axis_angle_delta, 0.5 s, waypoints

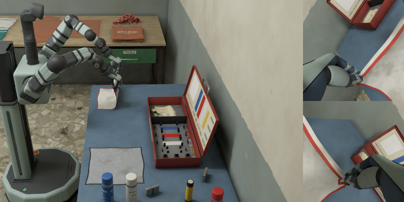R 526 -118 129, -1 0 -100, 99 11 -1, 0, tips 14 34 105, 18 41 105, 2 40 105, -11 38 102. L 529 89 132, 0 0 -100, -99 17 0, 0, tips 14 -34 105, 17 -44 106, 4 -42 105, -10 -38 102. Base. Camera 546 -1924 1132, 9 85 -52, 100 -9 3

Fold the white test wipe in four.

right position: 2.1 -0.1 -2.0; rotation: 0.69 -0.58 -0.43 0.1; thumb: 0.2 2.6 -1.3; index: -0.3 -1.6 -0.8; middle: 0.2 -0.7 -0.4; ring: 0.0 0.0 0.0
left position: 2.1 0.0 -2.0; rotation: -0.16 -0.94 0.30 0.1; thumb: 0.3 -2.8 -1.4; index: -0.1 1.7 -0.7; middle: 0.0 0.7 -0.4; ring: 0.0 0.0 0.0
base: 0.0 0.0 0.0
